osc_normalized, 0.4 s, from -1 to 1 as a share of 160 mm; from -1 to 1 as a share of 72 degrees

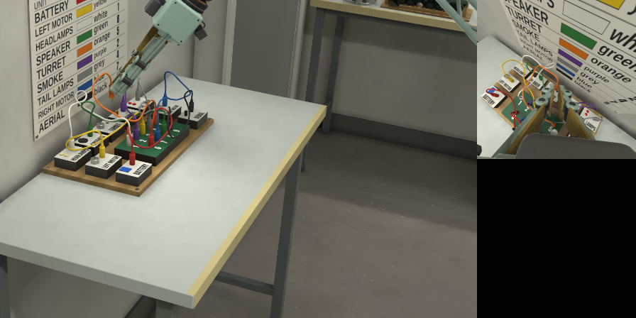R 1077 -328 914, 50 30 -81, 50 -87 -1, 10. Camera 309 1178 1577, 27 -86 -44, -94 -34 8

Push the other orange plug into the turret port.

[0.034, -0.001, -0.179, 0.002, -0.001, 0.006, 1.00]
